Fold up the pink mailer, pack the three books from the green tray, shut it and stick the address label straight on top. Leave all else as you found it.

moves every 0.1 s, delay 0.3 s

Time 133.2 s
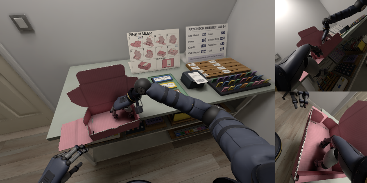C544 R481626334502600500400502498052t515513624i524578626m506583626r490540566l479539560e576596313 L445627285530569566471572437052t515487625i523420625m506420625r490460566l478461559e442610166 E488545

Ri500511499m500501501 L506504516e488510512
L500502510e493506509
Ri500505499m500500501 L495501507500503500500e488506509
Ri500499499 L491501507500506500500
R501506500i500493500m500500501 L489501509499507500500m499499501
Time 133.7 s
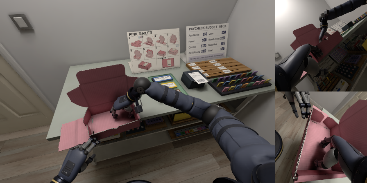C544 R481626333504600500400504498057t515513624i524588626m506583626r490540566l479539560e576595313 L454630293527569567474572436051t515487625i523420625m507420625r490460566l478461559e436613168 E488545

Ri500491500m501500500 L490501509499507500500m499498501
Rm501499500 L493501506
Ri500495500 L496500501
R502508499m501499501 L493494491m498498501e501493492
R501511499i500495500 L485487482499502501500e499487485
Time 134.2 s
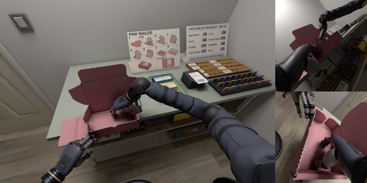C544 R481626334505600501400505499056t515513624i524585625m505583625r490540566l479539560e576595314 L450629296533569564468572439051t515487625i523420625m507421625r490460566l478461559e427615173 E488545

R502513498i500495500m501499501 L476483481497507502500m500499500
R502516498i500495500 L470481487496512503500m501501499
R502519499 L466480494494515504500
R503521499 L466481498494517504500
Ri500497501m501503501 L468485505495517504500
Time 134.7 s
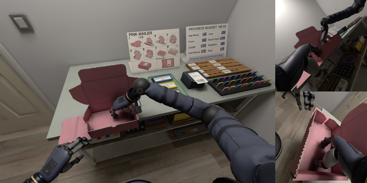C544 R480627334503600501400503499053t515513624i524582625m506580625r490540566l479539560e576595314 L442624290536572560462570440052t515487625i523420625m506419626r490460566l478461559e423611170 E488545

Rm501505501 L469490513495517504500
Ri500498502m501505502 L470496524496517504500
Ri500499502m501506502 L472501533497517503500
Rm501506502 L473503538497517503500
Rm501507501 L474503536497516503500
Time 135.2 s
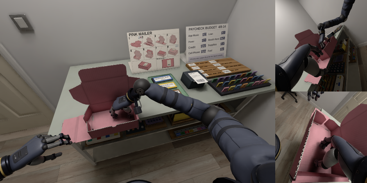C544 R479627334501600501400501499050t515513624i524579624m506577624r490540566l479539560e576596314 L425616291546579540439561449052t515487625i523420625m506420625r490460566l478461559e396605183 E488545

Ri500500501 L483502523499509502500
L494501509500503501500
Rm500506501
Ri500501501m500506502 Le498496499
Rm500505502
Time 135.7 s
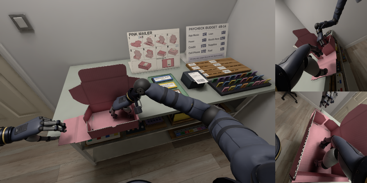C544 R479627334501600501400501499051t515513624i524579625m507580625r490540566l479539560e576596313 L414617304551583525426556464052t515487625i523420625m506420625r490460566l478461559e379601210 E488545

hold
hold
Ri501501501
L499501504
Ri501502501 L498502505
hold
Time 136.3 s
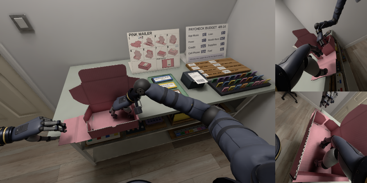C544 R479627334501600501400501499052t515513624i523579625m507581625r490540566l479539560e576596313 L414617305550583525425556464052t515487625i523420625m506420625r490460566l478461559e378600211 E488545

Rm499504502
hold
Ri502503502
L502503508499499502500
L508507525496496507500
Ri502504501 L514510539494494511500
L519510538494495510500
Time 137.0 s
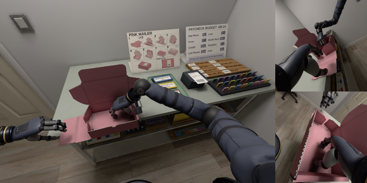C544 R479627334501600501400501499052t515513624i523579625m507581625r490540566l479539560e576596313 L413617305550583525425556464052t515487625i523420625m506420625r490460566l478461559e378600211 E488545

L521509529496498507500
Ri502504500m499503501 L521507517499502503500
Ri502504500 L521505507500506501500
L520503501500510500500
Rm499502501 L518501500500512500500
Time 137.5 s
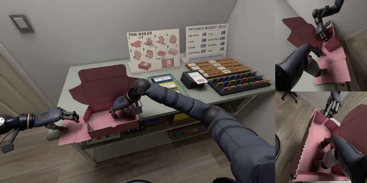C544 R479627334501600501400501499052t515513624i523579626m506581626r490540566l479539560e576596313 L420621318537591521421542456052t515487625i523420625m506420625r490460566l478461559e377600225 E488545

Ri502505500 L518501503500508500500
L520502505
Ri502505501 L520502507499499500500i502501500
L518502509499495500500
Rm499501502 L515501513500489500500
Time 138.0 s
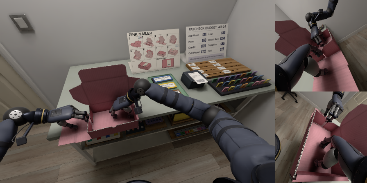C544 R479627334501600501400501499052t515513624i524579625m506581625r490540566l479539560e576596313 L432622321538591515415541468052t515487625i522419625m506420625r490460566l478461559e380604233 E488545

L514502514500484500500
Ri502505501m499501502 L514501514500483500500
L513501513500485499500
Ri503506501m499501502 L508501509500491499500
L499501503m500499500
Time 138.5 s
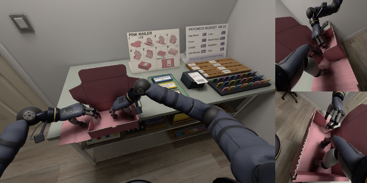C544 R479627334501600501400501499052t515513624i524579625m506581625r490540566l479539560e576596313 L441622326535592520420540456052t515487625i524420625m506420625r490460566l478461559e383606235 E488545

Rm499500502 L484501498500502500500
L470502494500504500500
Ri503506501 L461502492500505500500
Ri503507501 L458502488500505499500
Ri503507502 L459501480501504497500
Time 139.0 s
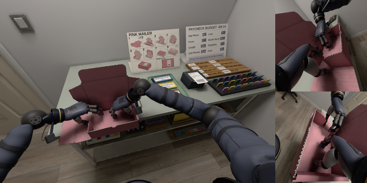C544 R479627334501600501400501499052t515513624i524580625m506581625r490540566l479539560e576596313 L442622328533591524426541446052t515487625i524420625m506420625r490460566l478461559e383607233 E488545

L465501471503502495500
Rm499500502 L475501461506499492500
Ri503508501m499499502 L485502455507496489500
L489502452507495488500
L489502452508495488500
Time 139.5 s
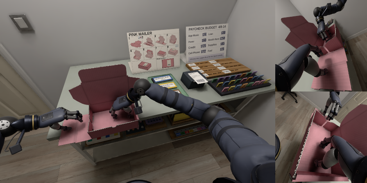C544 R479627334501600501400501499052t515513624i524579626m506581626r490540566l479539560e576596313 L422622318538589525425545452052t515487625i524420625m506419625r490460566l478461559e378601220 E488545

Ri502509500 L488502451508495488500
Rm499499501 L489502455507495489500
L493502474503497493500
L498502493500500497500
Rm499498501
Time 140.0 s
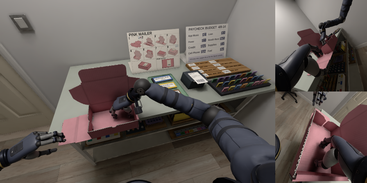C544 R479627334501600501400501499052t515513624i524579626m506581626r490540566l479539560e576596313 L415621292552574542441567455052t515487625i524420625m506419625r490460566l478461559e391605188 E488545

Ri503509500
Rm499498501
Ri503510500
Rm499498501 L499510499502499497500
L500523494506498492500e521515497
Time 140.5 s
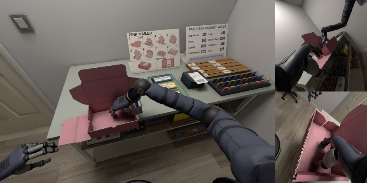C544 R479627334501600501400501498052t515513624i524579625m506581625r490540566l479539560e576596313 L414621285556569546446572457052t515487625i524420625m506419625r490460566l478461559e398606182 E488545

L499532492509497489500e529521499
Rm499497501 L498534494510496489500e529522504
L495533500510494489500e525522510
Ri503510500 L492531507509493490500
L490529511509492491500
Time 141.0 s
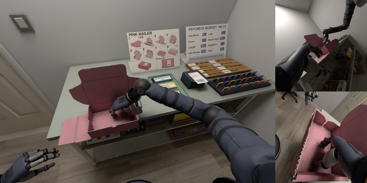C544 R479627334501600501400501499052t515513624i524580625m506581625r490540566l479539560e576596313 L414630282561557554456582463052t515487625i524420625m506419625r490460566l478461559e405611182 E488545

L490529513509492491500
Ri503511501 L490529514509492491500
L490528514509492492500
Rm499496501 L495521516506494494500
L502510520503497497500
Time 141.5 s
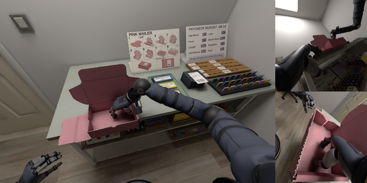C544 R479627334501600501400501498052t515513624i524580625m506581625r490540566l479539560e576596313 L410645286561534571477594475052t515487625i524420625m506419625r490460566l478461559e417623191 E488545

L507503522501499499500
Rm499496501 L508501522500500499500
L508500522500500499500e501503512
Ri503511501m499495501 L508500522501500499500e500502512
Rm500495502 L507494517
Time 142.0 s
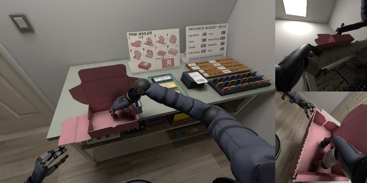C544 R480627334501600501400501498052t515513624i524580625m506581625r490540566l479539560e576596313 L409651295558522578486597482052t515487625i524420625m506419625r490460566l478461559e421629204 E488545

Ri503512501 L505484509
L502476503498501501500
Rm499495501 L500472501497502502500
L499470502495504504500
L499468503493506506500
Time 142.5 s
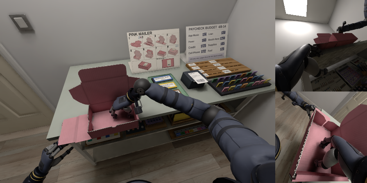C544 R479627334501600501400501498052t515513624i524579625m507581625r490540566l479539560e576596313 L413647303559521578488598484052t515487625i524420625m506419625r490460566l478461559e422630208 E488545

Ri502513500m499494501 L501467503491508508500e472485486
L503468504490509509500e466482489
L505471506490511510500
L506474507491512510500
L507476507491512510500
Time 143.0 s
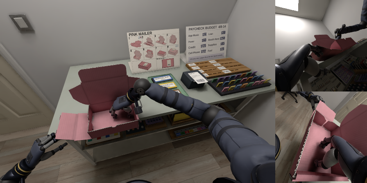C544 R479627334501600501400501498052t515513624i524580626m506581626r490540566l479539560e576596313 L414629303563537568474593473052t515487625i524420625m506420625r490460566l478461559e414625200 E488545

L508477508492512510500
Ri502514500m500494500 L510478509493512510500m500499501
L511480510493512511500
L512481510493512511500e468476523
L513481510494512512500
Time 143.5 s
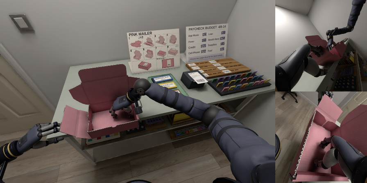C544 R479627334501600502400501498052t515513624i524579626m506581626r490540566l479539560e576596313 L418617305567557548453582467051t515487625i524420625m506420625r490460566l478461559e395615203 E488545

L516483511494511512500
Ri502514500m500494500 L520485512494510513500
L523488512495509512500m500498500
L525491512496508511500
L527497512497506508500m500498499
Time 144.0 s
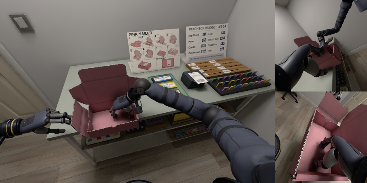C544 R480626334501600501400501498052t515513624i524580626m506580625r490540566l479539560e576596314 L426606309559577524428563472051t515487625i524420625m506420626r490460566l478461559e379603216 E488545

L527503511499503504500
Rm499497500 L525510509499500503500
Rm499498500 L522515508499499504500
L518518507498500507500i500498501
Rm500500501 L514517506497500512500i500497501m500500501
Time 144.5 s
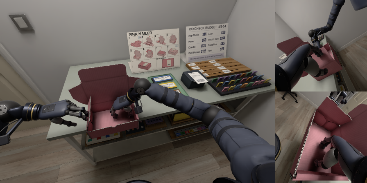C544 R480626334501600501400501498051t515513624i524581625m506578625r490540566l479539560e576596313 L440604313548587513416550477051t515487625i524422625m506419625r490460566l478461559e377599233 E488545

Rm500501500 L510516505496500515500
L508514505495500517500i499498500m500501500
Ri502512500m501502500 L506513504495500517500i500499500
L504511504495500517500t500499500i500501500m500501500
Ri502511500m501502501 L502510503495500517500t500497499
